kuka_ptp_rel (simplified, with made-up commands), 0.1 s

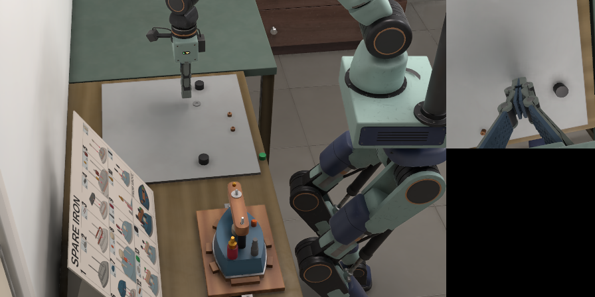R joints -1 37 -18 106 17 40 -34, 499 -107 835, 0 0 -100, 13 -99 0, 0. Torso joints 320. Base. Camera 420 1418 1988, -1 -75 -66, -100 1 1

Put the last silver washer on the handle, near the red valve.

PTP_REL {A1 0.27, A2 0.73, A3 0.32, A4 -0.05, A5 0.25, A6 -0.66, A7 -0.20}
GRIP(0.2)
